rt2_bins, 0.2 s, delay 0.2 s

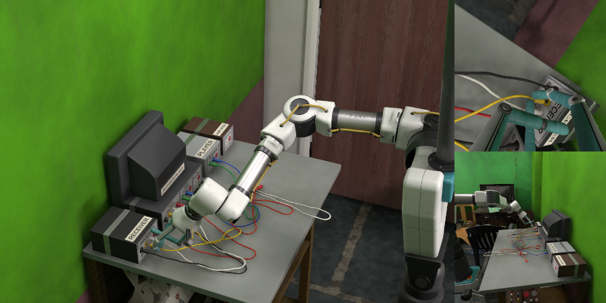R 744 159 42, 56 2 -83, 83 3 56, 35, tips 0 53 154, 7 5 200, -8 4 200. Base. Camera -83 1517 1454, 34 -76 -56, -92 -40 -1

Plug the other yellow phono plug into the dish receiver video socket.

0 129 128 128 128 128 128 209 128 128 128 128 128 128 128 128 128 128 128 128
